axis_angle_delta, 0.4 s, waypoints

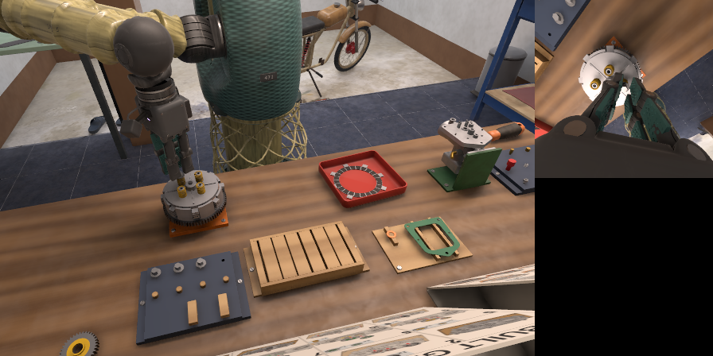R 707 -343 122, -1 0 -100, -89 -45 1, 15. Base. Camera 1266 -307 529, -73 20 -65, 29 96 -4

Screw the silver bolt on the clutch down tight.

position: -0.1 0.0 -0.7; rotation: 0.01 0.00 1.00 41.2
base: 0.0 0.0 0.0
